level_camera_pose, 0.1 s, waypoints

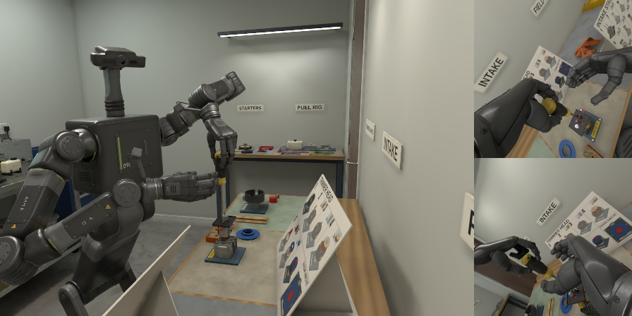R -106 240 928, 51 2 86, 86 -1 -51, 60, tips 15 9 124, 21 85 126, 4 84 125, -12 85 121, -28 87 109. L -59 215 987, 0 100 1, -64 -1 77, 25, tips 15 -28 124, 24 -67 125, 6 -68 125, -10 -40 63, -21 -39 57. Base. Camera 1420, -1 20 98, 100 3 0
R474560482551502586586499449060t500500500i500500500m500500500r500500500l500500500 L485554497500600501436499577025t500500500i500500500m500500500r500500500l500500500 B500500500

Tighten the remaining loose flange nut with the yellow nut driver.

R474560482552502585585499448061i500501500m500501500 L485554496500600500512499599011t502474490i498513496m499514494r500500496l501500497 B500500499
